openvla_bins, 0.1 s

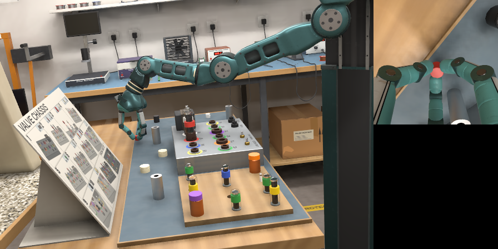R -175 37 1503, 10 96 27, 98 -15 16, 12, tips 0 -13 152, 13 8 152, -13 7 152. Base. Camera 452, -10 -96 -26

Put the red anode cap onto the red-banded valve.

127 119 126 128 128 128 0 128 126 129 130 129 129 126 130 130 128 128 128
